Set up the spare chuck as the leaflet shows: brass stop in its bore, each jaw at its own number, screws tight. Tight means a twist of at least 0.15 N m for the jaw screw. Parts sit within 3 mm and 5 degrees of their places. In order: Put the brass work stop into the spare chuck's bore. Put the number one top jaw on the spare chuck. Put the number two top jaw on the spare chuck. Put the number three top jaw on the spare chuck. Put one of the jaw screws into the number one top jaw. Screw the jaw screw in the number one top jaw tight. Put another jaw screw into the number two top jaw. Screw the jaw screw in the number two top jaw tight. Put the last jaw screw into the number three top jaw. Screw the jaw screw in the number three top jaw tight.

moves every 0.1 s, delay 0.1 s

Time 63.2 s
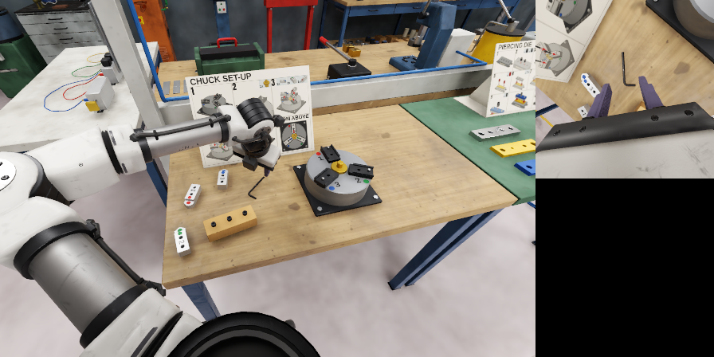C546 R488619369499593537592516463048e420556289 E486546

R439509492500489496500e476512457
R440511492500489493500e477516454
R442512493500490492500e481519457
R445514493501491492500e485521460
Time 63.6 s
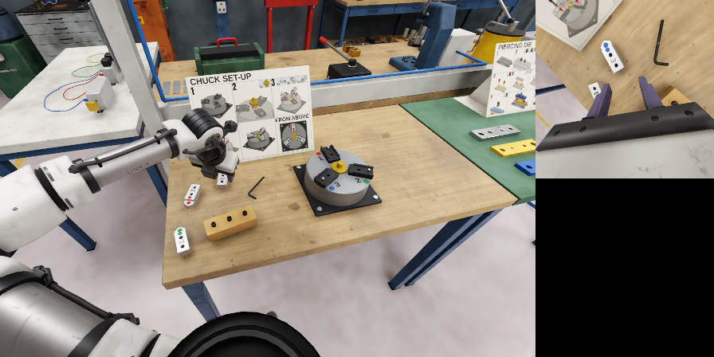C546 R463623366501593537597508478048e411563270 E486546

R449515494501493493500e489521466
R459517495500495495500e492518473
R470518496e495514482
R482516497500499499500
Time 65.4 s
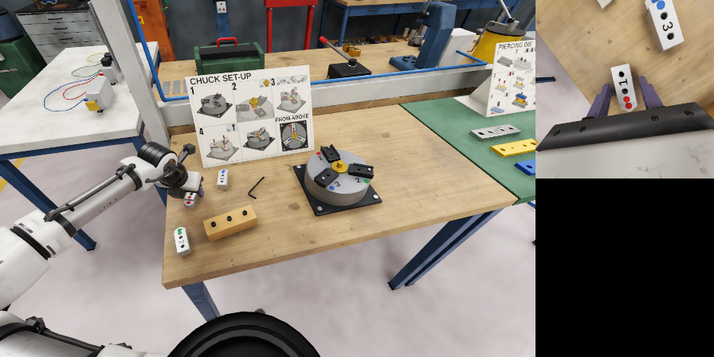C546 R444641368505592538599500486048e407576262 E486546

R500499500
hold
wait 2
R500500500500501500460
R500500500500501500460
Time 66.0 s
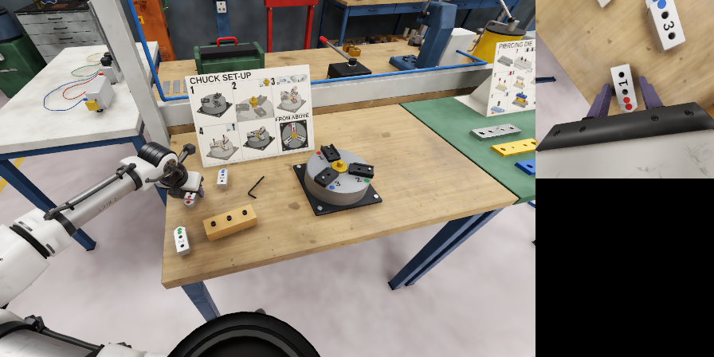C546 R443641368505592538599500485048e407576262 E486546

R500500500500500500460
hold
R500500500500500500460
R500500500500500500470
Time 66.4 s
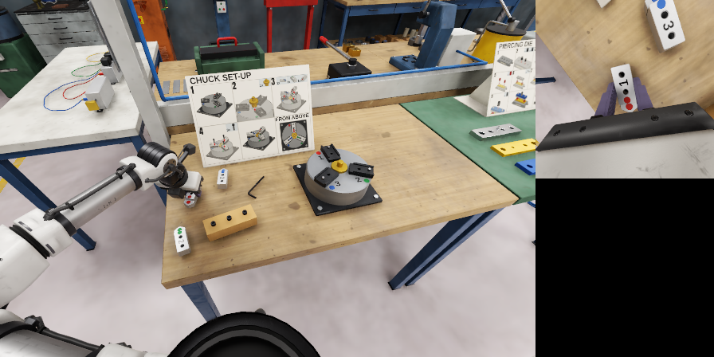C546 R443641368505592538599500485030e407576262 E486546

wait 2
R500498500
R500493500
R505484501
R514474504500499501500
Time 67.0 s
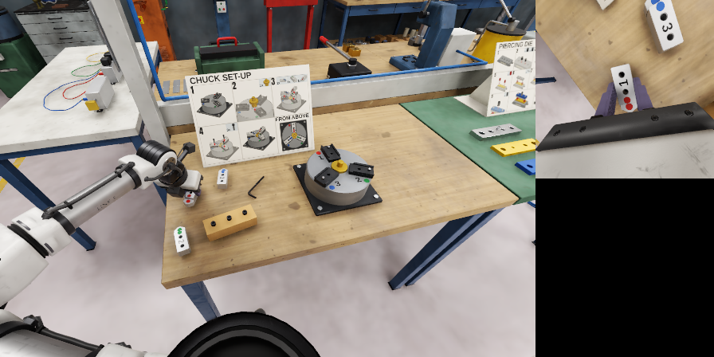C546 R444638368505592538599500485030e407575262 E486546

R527469508500497503500
R540470511499495505500e511472533
R549474514499494505500e516472542
R554477516500493503500e519477544
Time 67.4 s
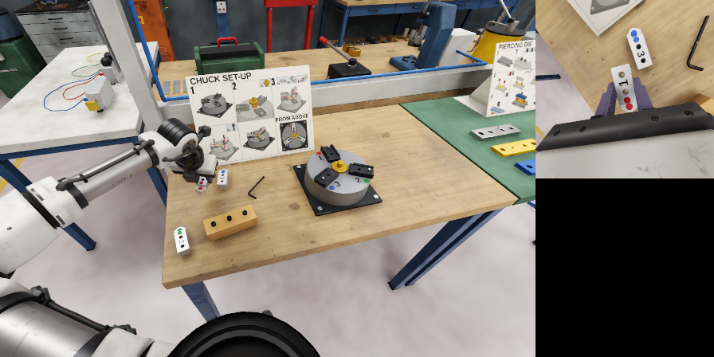C546 R459627372497593537599506492030e412565275 E486546

R556481516501493500500e522484544
R558483516502494498500e523490542
R559486516502495495500e525494540
R559488516501495493500e526497538
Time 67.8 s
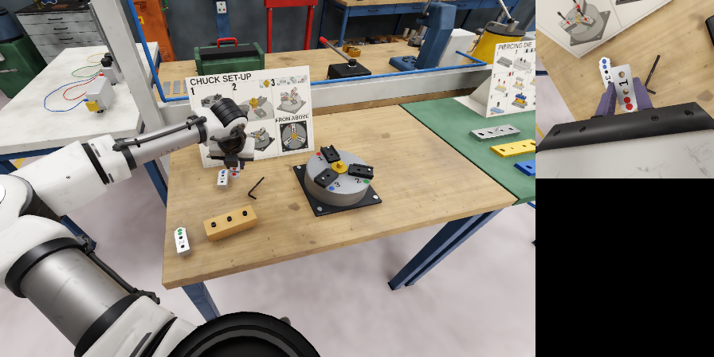C546 R484620379496592538600504501030e422560293 E486546

R560489516501495492500e529498538
R560490516501495493500e531499537
R560491516501495494500e534500536
R560492515501494495500e539499536
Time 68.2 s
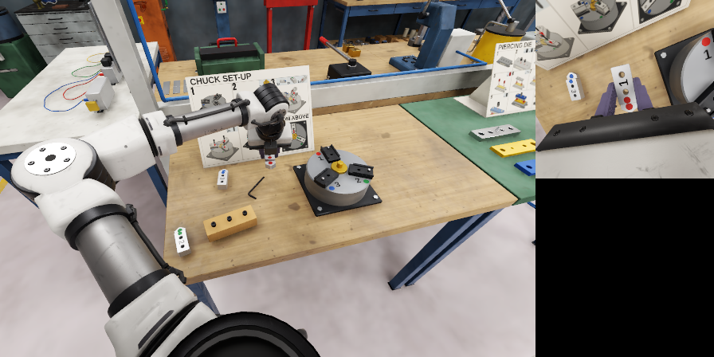C546 R509615386502592539599494509030e435559309 E486546

R559493515500494497500e545498536
R558495515500494500500e552495535
R556497515500494503500e557494532
R554498514500494505500e560495528
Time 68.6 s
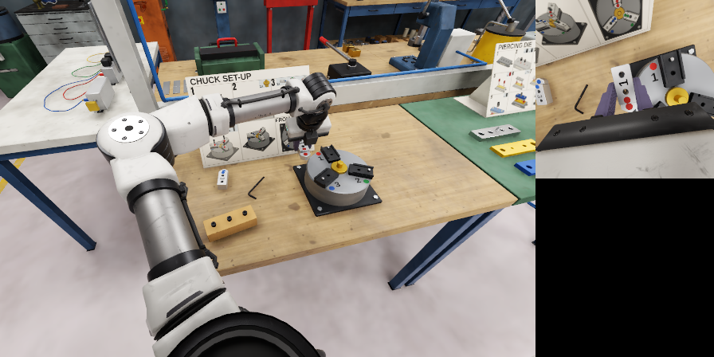C546 R537613393498592538598494519030e456558324 E486546

R547500512500495505500e556498522
R539502510500497504500e546500515
R527505507500498502500
R517506504
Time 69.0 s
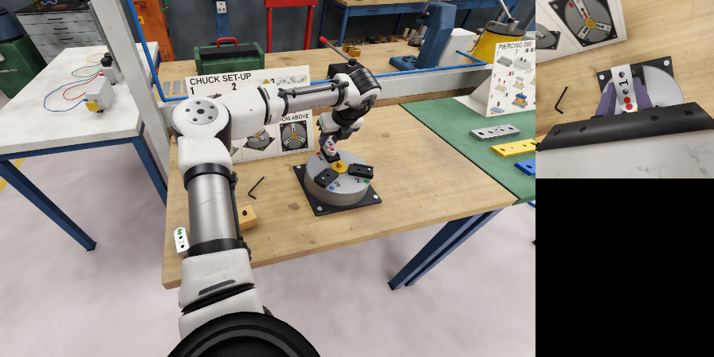C546 R551614396492592537597499524030e476558331 E486546

R508506503
hold
R500500500
hold
